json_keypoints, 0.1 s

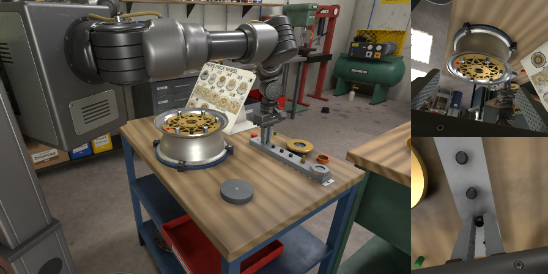R 601 -427 40, 0 0 -100, -87 49 0, 13. L 535 110 307, -21 -60 -77, 94 -33 0, 110. Base. Camera -295 -621 477, 80 42 -43, 46 -89 -1
{"right": {"points": [601.0, -426.4, 160.2, 615.7, -435.0, 40.3, 586.6, -418.4, 40.2]}, "left": {"points": [560.6, 181.8, 399.0, 596.8, 88.3, 306.4, 473.9, 130.9, 306.6]}, "base": [0.0, 0.0, 0.000]}

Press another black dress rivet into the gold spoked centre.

{"right": {"points": [600.8, -426.3, 160.2, 610.0, -431.7, 40.2, 592.2, -421.6, 40.2]}, "base": [0.1, 0.0, 0.000]}
